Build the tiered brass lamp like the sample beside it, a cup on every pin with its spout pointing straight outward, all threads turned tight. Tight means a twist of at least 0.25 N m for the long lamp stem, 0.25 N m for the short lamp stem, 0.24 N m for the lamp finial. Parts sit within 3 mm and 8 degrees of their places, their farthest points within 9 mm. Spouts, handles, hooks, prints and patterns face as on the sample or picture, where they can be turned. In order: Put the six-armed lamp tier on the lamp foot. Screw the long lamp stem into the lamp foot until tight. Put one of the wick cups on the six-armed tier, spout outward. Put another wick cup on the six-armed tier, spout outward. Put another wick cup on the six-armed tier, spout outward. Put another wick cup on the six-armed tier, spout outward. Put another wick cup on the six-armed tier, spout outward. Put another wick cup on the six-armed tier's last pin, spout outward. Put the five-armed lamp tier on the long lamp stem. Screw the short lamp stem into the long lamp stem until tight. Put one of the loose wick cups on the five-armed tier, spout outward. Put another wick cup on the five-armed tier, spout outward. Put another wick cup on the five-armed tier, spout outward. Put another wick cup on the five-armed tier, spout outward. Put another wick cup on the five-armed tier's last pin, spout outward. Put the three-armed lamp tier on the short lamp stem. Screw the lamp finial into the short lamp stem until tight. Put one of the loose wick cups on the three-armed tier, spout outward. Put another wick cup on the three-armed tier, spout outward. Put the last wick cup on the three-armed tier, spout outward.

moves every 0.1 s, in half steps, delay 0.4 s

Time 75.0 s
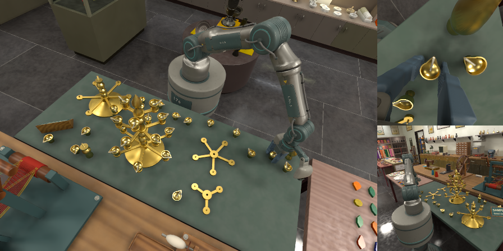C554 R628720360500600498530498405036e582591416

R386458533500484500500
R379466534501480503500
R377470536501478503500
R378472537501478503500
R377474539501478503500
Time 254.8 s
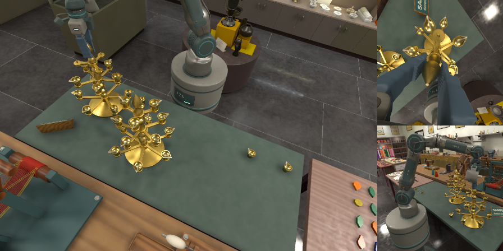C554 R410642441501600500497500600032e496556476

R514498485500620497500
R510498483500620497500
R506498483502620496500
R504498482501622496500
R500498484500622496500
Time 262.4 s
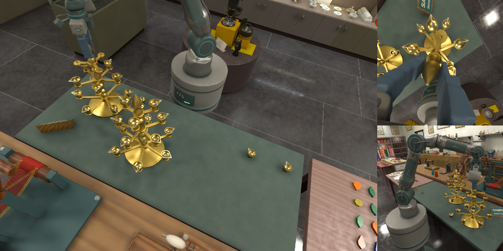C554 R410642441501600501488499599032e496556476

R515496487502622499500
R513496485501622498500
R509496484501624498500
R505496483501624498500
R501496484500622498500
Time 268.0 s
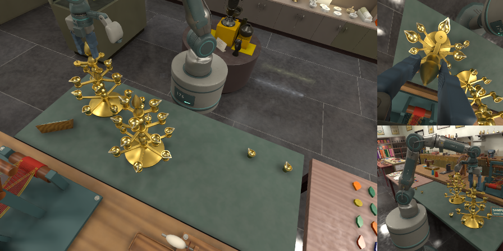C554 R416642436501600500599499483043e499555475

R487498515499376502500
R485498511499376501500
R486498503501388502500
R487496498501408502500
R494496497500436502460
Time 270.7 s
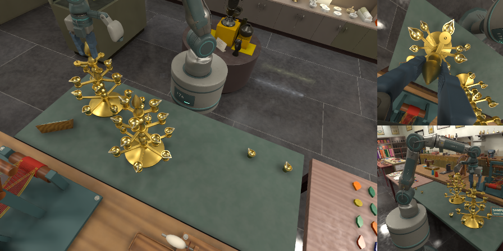C554 R414643435500600501596501472032e499555475

R492498498499624497500
R491498502498624499500
R492498505500624500500
R493498509500624500500
R494498511500624500500
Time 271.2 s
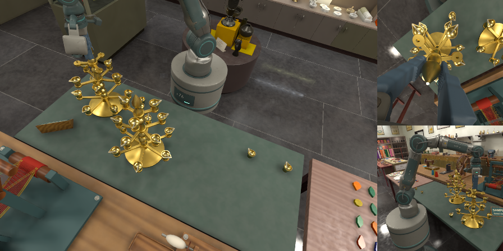C554 R411643432501600501517501402032e495557473

R497498514500624500500
R499498516501624499500
R504498516501624498500
R507498517503624499500
R511498517502624498500
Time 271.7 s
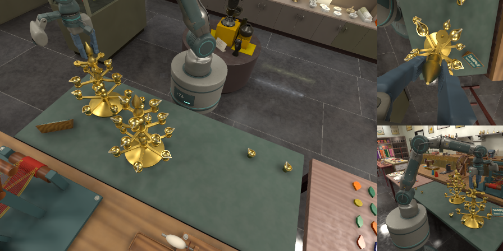C554 R407643434501600500419501441032e492558473

R514498516502624498500
R517498517500608500500
R518498515502586499500
R516498509501552499500
hold
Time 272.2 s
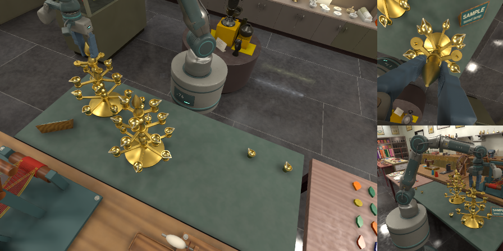C554 R406643438501600500410500544032e492558474

R510498503
hold
R509498501500504500510
hold
hold
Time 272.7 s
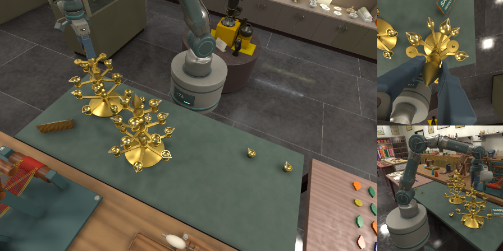C554 R407643440500600500442500581033e494557475

hold
R504498501498496499500
R499498497498470499500
R493498495500442500500
R492496491500428500500
R496496490500432500460
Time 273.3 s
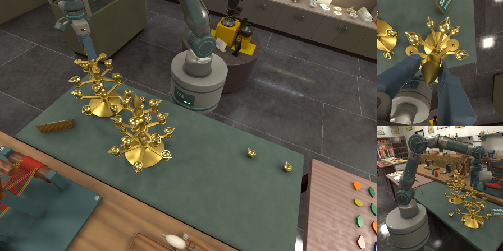C554 R408643440500600501443500582043e494557475

R501498494498456501460
R504496498498484501460
R504496500500498500490
R504496500500500500490
R504496500500500500490
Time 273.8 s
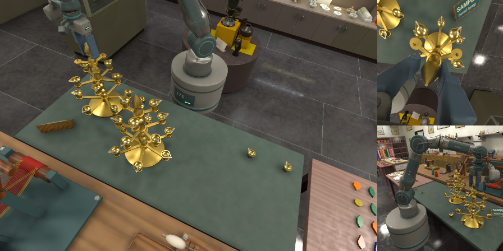C554 R406643438502600501413501549042e492558474

hold
hold
hold
hold
R505496502500514500500
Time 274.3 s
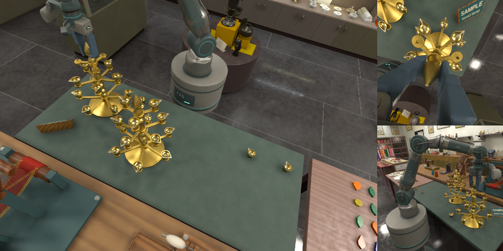C554 R406643438501600500410501543032e492558474

R506496504500530500500
R507498505500540500500
R508498507500538500500
R509498506500526500500
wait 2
R505498503500502500512
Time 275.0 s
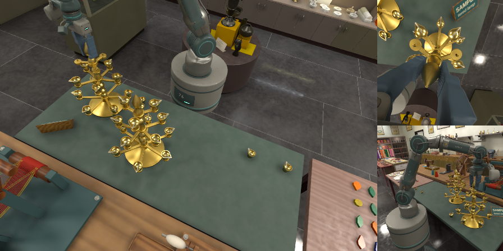C554 R406643438501600500418501558032e492558474

R505498503500500500500
R504498505
R501498504
hold
hold
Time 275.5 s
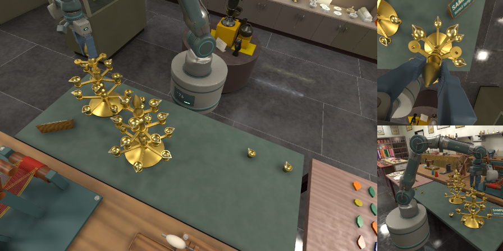C554 R407643439501600500423501563037e493557475

hold
hold
R503472500
R503444500500500500507
R504416502
R507408499500498500500
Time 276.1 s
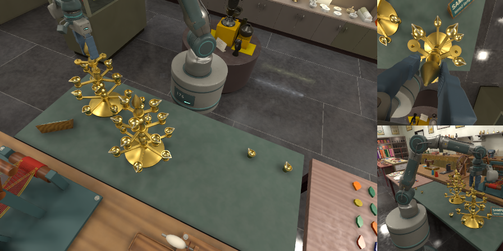C554 R407643439501600500423501563044e492557475

R522420490500490500500
R541442475500478500500
R570466454500464500500
R596480439500452500500
R612494430500442500500
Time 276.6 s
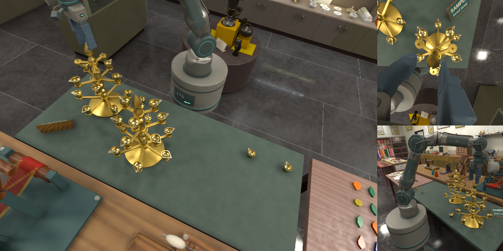C554 R407629439501600500422501563051e494556476

R614500431500436500500
R612506432500430500500
R615508433500426500500
R615510433498422498500
R616510434498418498500
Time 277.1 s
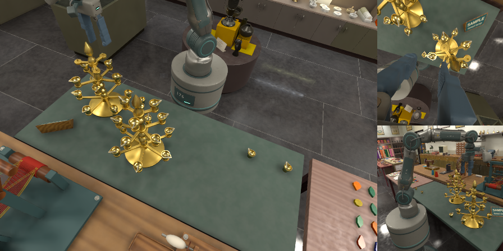C554 R425620427500600501406500533051e507552476

R615510435498414500500
R617510436498410499500
R618510440498406499500
R616510441498404499500
R614512444497402497500
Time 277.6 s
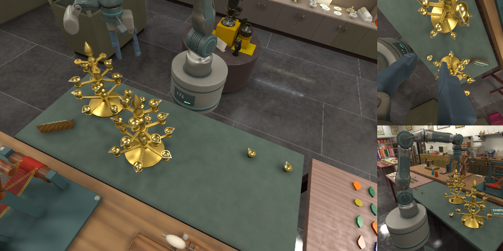C554 R454623409499600502406500466051e520549477

R611512448498402497500
R608512451499402498500
R607514452500404498500
R605516454498404498500
R604516457499402496500
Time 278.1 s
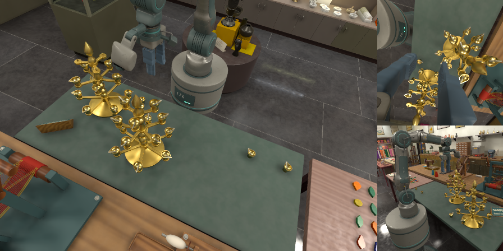C554 R484626393498600501463500407051e527548477

R602518460499402497500
R602520460497402496500
R601524461498402496500
R600524463500402497500
R600528464499402498500
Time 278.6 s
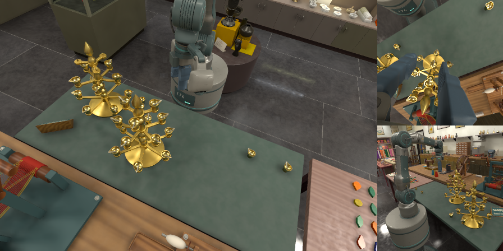C554 R511630381498600500548501412051e530549473

R599530467499404496500
R598534470499404496500
R596536471498402498500
R596538471498402498500
R596542475499404497500
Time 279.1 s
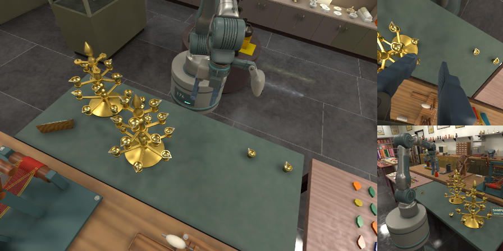C554 R537636371500600500598500481051e535551464

R596546474499404497500
R595550477498404499500
R594552478500404500500
R595556480499404498500
R595562480499402498500
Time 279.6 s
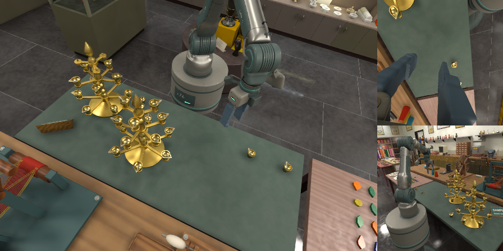C554 R562646363501600500577499564051e543555452

R595566483500402498500
R596572482500404500500
R597576483498404500500
R597580485498406499500
R594582486499410497500
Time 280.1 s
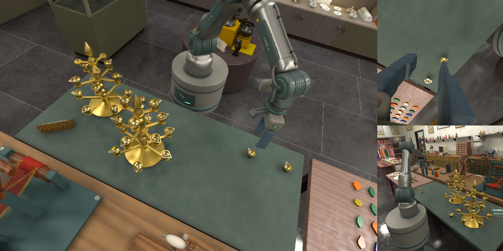C554 R587661356500600502500498600051e555564439

R593586486498414499500
R590588488499420498500
R585590492499426498500
R573586492499438498500
R544554494498462499500
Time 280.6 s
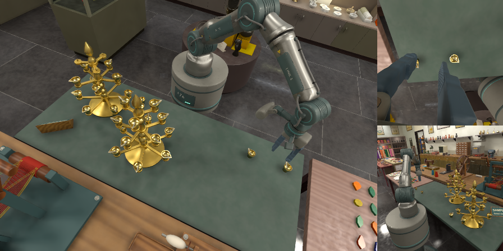C554 R613682351498600503424497565051e571580427

R516518499
hold
hold
hold
hold
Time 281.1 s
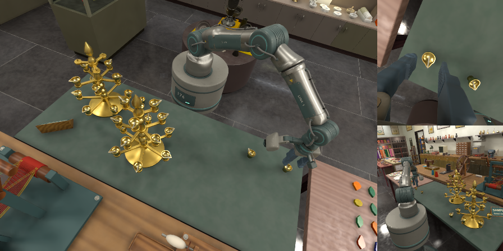C554 R632704349497600502401496511051e585599419

R496498502
R494498505
hold
hold
hold
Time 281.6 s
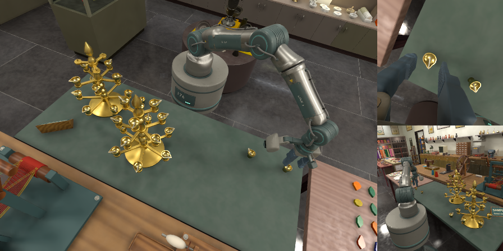C554 R632704349497600501401497511051e585599419

R508518501500490500500
R516536500500482500500
R514532501500484500500
hold
hold
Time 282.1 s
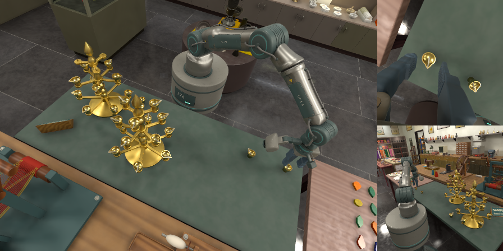C554 R632704349498600501401497511051e584598419

hold
hold
hold
R500510502
R500524502498500502500
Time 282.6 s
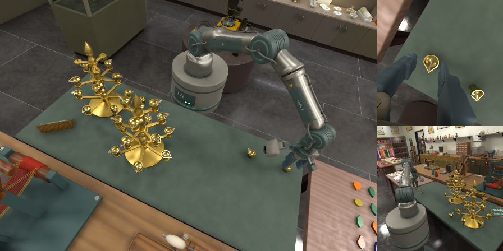C554 R634710348497600501400497502051e586602418

R498540502
R500544502498500500494
R502536502
R504518502
R502506504
hold
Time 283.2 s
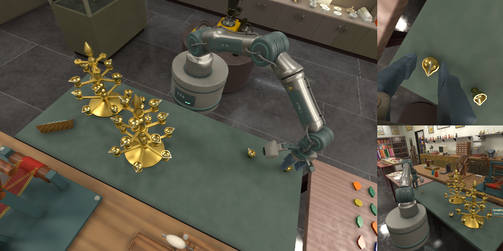C554 R634715348497600501400497502051e587605417

hold
R500496502500500500488
R500496502
hold
hold
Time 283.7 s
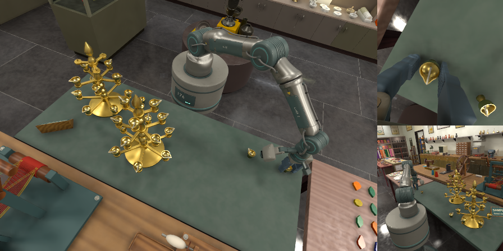C554 R635720348497600500400497502045e588608416

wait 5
R500494504
hold
hold
hold
R496472502500506500500
R490444504500512500500
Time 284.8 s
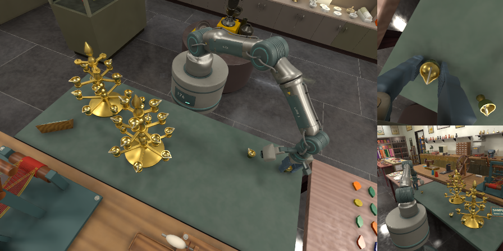C554 R635720348497600500400497502036e588608416

R472410507500526500500
R453396513500540500500
R433390516500552500500
R420396520502558500500
R411402523502564501500
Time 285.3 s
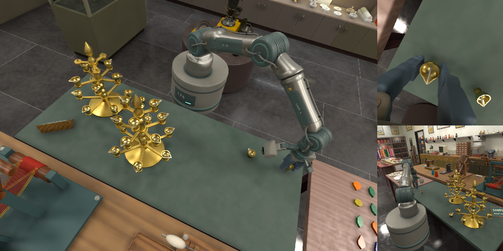C554 R634713349497600500400497508036e587605417

R404408524503570501500
R400412527503574501500
R398416528501578502500
R397422530501582501500
R395426531502586501500
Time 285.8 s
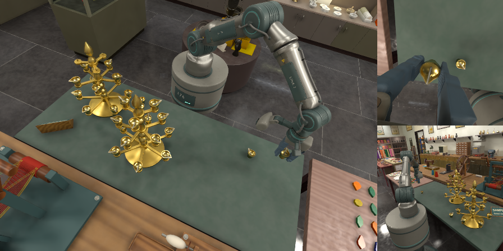C554 R615687353498600501417498555036e574583425

R390430532502592501500
R389434534502594501500
R389440537502596500500
R388444537502596500500
R389450539502598502500
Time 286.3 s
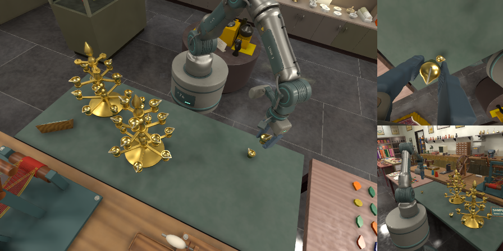C554 R588667360500600502476498597036e557565438

R391456541503598501500
R394460540501596502500
R395464541501596502500
R394468543502598501500
R396474543502598501500
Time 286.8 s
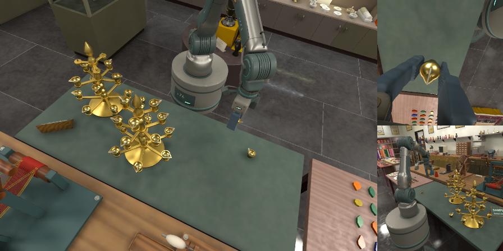C554 R560653369502600502559497581036e542555453

R396476545499596502500
R398478546500596502500
R399482547500596502500
R399486547502598502500
R399486549503598501500
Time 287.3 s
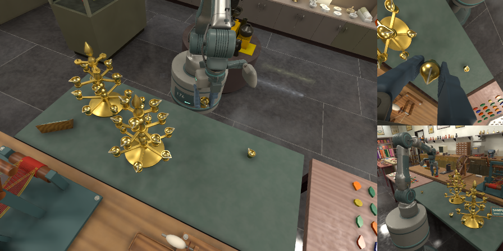C554 R533645379504600500600496506036e534550468

R399488549501596502500
R400490550500596503500
R401492552500596503500
R401494554502598501500
R400494556502598501500
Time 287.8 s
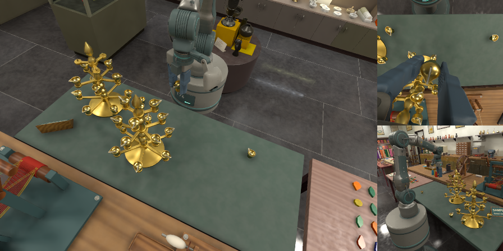C554 R507641391504600498568496427036e531548479

R399496559502596502500
R398496560502596504500
R397496563502598502500
R395496565503598501500
R392498569501596502500
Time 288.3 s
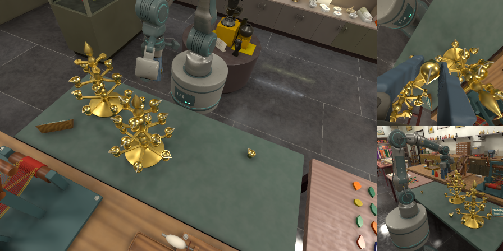C554 R482640405501600496487496401036e529547484

R391500573503594503500
R390498577503592502500
R391500578504590502500
R394500579502584501500
R395502579502580502500
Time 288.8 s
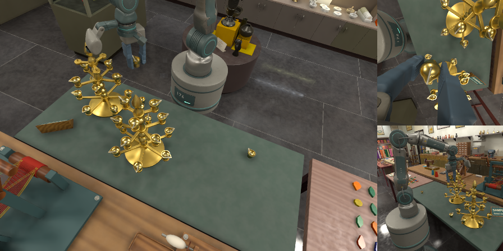C554 R455640422499600497416497446036e525548484

R397506579502572502500
R403512576502564502500
R425518560502548501500
R451520541503532501500
R478512520501516502500
